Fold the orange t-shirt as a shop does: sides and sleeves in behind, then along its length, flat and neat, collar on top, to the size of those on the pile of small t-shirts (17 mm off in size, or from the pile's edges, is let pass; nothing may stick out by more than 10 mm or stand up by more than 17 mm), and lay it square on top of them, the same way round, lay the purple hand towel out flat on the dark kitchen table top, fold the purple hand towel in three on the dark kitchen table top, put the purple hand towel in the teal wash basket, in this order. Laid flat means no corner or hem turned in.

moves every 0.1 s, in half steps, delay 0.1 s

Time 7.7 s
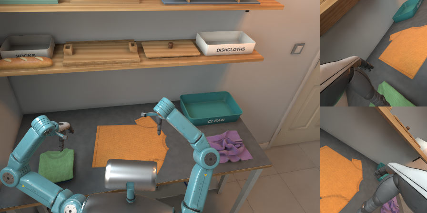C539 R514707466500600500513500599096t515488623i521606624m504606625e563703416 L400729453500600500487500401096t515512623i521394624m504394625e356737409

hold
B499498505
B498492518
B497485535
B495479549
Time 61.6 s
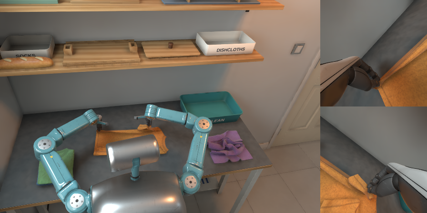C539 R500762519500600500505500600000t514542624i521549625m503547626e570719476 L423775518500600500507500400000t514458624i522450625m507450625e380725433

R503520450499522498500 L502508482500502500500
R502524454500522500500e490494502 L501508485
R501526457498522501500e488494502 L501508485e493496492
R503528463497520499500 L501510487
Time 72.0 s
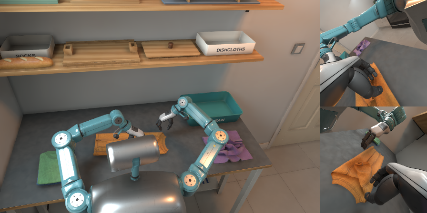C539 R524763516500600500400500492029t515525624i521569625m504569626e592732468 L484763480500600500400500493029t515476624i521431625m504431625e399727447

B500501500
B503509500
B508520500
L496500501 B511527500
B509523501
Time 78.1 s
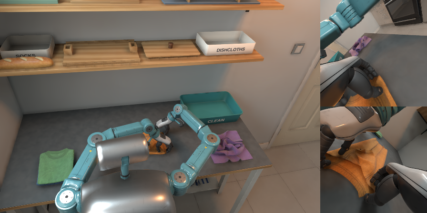C539 R520783523499600500400499492033t515522624i521570626m504571625e584741469 L524783488500600501400500492032t515477624i521430625m504430625e437737456

R496506501t500504500i500495500m500496500 L494506502i500505500m500505500
R496508501t500504500i500494500m500496500 L496506501t500495500i500505500m500505500
R497508499i500494500m500496500 L496506501t500495500i500505500m500505500
R497508499t500503500i500494499m500496500 L496506501t500495500i500505500m500505500
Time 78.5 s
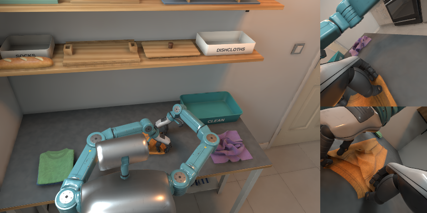C539 R519783522499600500400499492023t515528624i521564626m504566625e583741470 L523783488500600500400500492020t515472625i521437625m504436625e435737456

R498508501t500503500i500493499m500496500 L496506501t500495500i500505500m500505500
R496508501t500504500m500496500 L494506500t500494500i500505500m500505500
R496508501i500495500m500496500 Lt500494500i500505500m500505500
R498508501t500504500i500495500m500496500 L496506501t501494500i500506500m500505500
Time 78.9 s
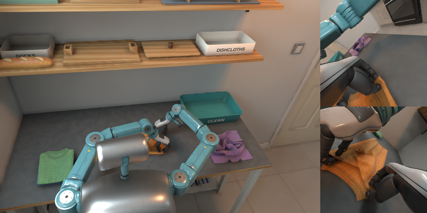C539 R518783522499600500400499492014t516531624i521559625m504561625e582741470 L522783488500600500400500492010t515468625i521443626m504443625e434736456

R498508501t500504500i500495500m500496500 L496506501t501493500i500506500m500505500
R496508500t500504500i500494500m500496500 L494506502t501492499i500507499m500506500
Rt499504500i500494500m500496500 Lt500492499i500507499m500506500
Rt499504500i500494499m500496500 Lt500497499i500506498m500506499
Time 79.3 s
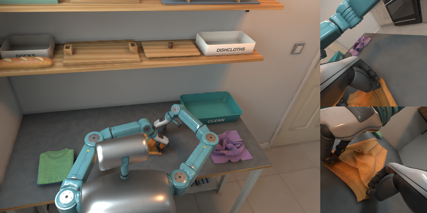C539 R517783522499600500400499492005t515535624i521553626m504557625e582741470 L521783488500600500400500492000t515463625i521448626m504449626e433736456

Rt500505500i500493498m500496500 Lt501486496i499509497m500504498
Rt500506499m500496500 Lt503472489i498516493m501508495
Rt500507499i499499499m500495500 L498506501t505460481i497523488m501512493
Rt500502499i499499500m500495500 Lt505461480
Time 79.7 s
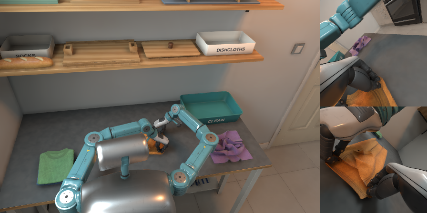C539 R517783522500600500400500492000t515537625i522551626m504553625e582741471 L521783488500600500400500492000t515462625i521449626m505451625e433736456

Rm500495500
Rt501507498i500497499m500498499 Lm497511493
Rt502521493i499489495m500495497
R501504502t504533485i498481490m501491494 L499502503
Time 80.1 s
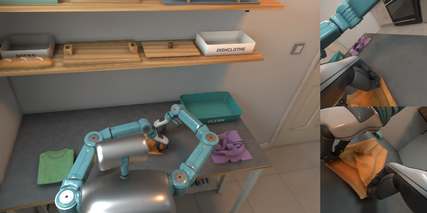C539 R517783522500600500400500492000t515537625i521551626m504551626e582741470 L521783488500600500400500492000t515462625i521450626m505451625e433736456

R496494501t505536482i497478488m501490494 L494490502
R492482501 L490478502t505462481
R489472500 L487470500
R487468499 L487468499m502511494
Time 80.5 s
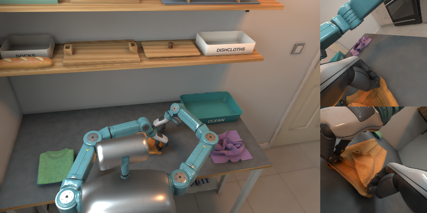C539 R515780522500600500400500492000t515541624i522550625m506550625e581740471 L519779488500600500400500492000t514461625i521450626m503451625e431735456

R485468499 L485466499i497525487
R483466500 L483466500
R480464499 L482466498
R478464499 L478464499
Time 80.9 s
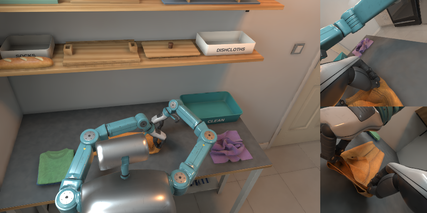C539 R512773522500600500400500492000t515541624i522550625m506550625e579738472 L516773488500600500400500492000t514460625i521450626m502452624e429732456

R476464498 L476462498
R473462497 L474462499i497525487e477474496
R471462498 L470462498e474462493
R468462499e474474510 L467464497e474460493
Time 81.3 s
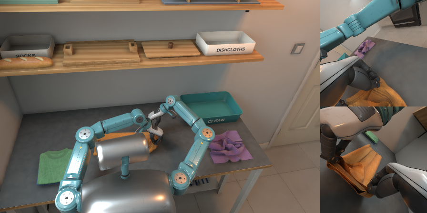C539 R506764521500600500400500492000t515541624i522550625m506550625e574734475 L510763487500600501400500492000t514460625i521450626m502452624e423725455

R465464498 L465464498498500501500
R469470497 L470468498
R485486499 L483484500
R496496501 L496496500
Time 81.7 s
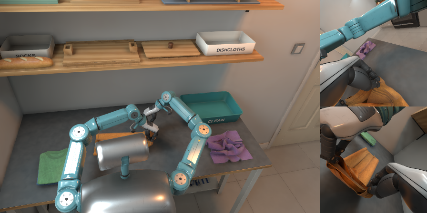C539 R500758521500600500400500492000t515541624i522550625m506550625e570730476 L504757487500600500400500492000t514460625i521450626m502452625e418721454

hold
R500500500500498500500
hold
hold
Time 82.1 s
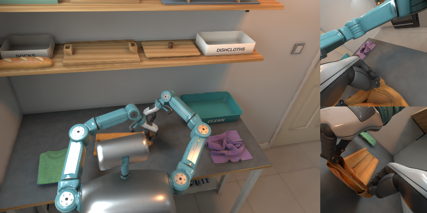C539 R500758521500600500400500491000t515541624i522550625m506550625e570730476 L504757487500600500400500492000t514460625i521450626m502452625e418721454

hold
R482482498 L482484498
R464464496500502500500 L464470496502500499500
R453460494 L451464495
R452468496 L452468496
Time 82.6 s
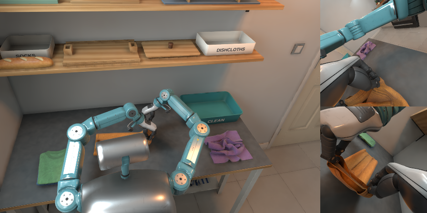C539 R495753520500600500400500492000t515541624i522550625m506550625e565727478 L499753486500600501400500492000t514460625i521450626m502452625e412719453

R452474496 L452474496e460486489
R449476495 L450476497e459486487
R447478496e458480507 L445478497
R447482496e459480504 L445482497
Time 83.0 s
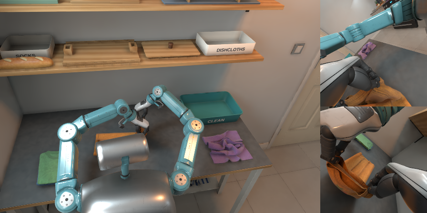C539 R485747519500600500400500492000t515541624i522550625m506550625e556723480 L488747485500600501400500492000t514460625i521450626m502452625e403717450

R447488496e459486504 L445488497
R445492497e457492505 L445492495
R445496497e455494506 L445496495
R445500497e456492503 L444500497
